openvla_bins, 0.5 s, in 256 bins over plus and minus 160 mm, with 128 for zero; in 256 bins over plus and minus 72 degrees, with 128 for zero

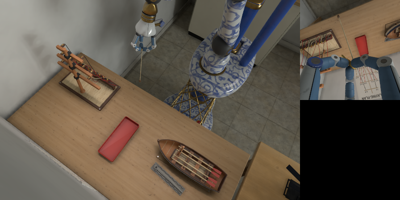R -40 -232 976, -21 67 71, 16 74 -65, 7, tips 0 -12 132, 10 5 132, -10 5 132. Base. Camera 1152, 6 -47 -88

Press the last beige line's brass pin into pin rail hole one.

128 128 128 128 128 128 0 128 128 128 128 128 128 128 128 128 107 115 128
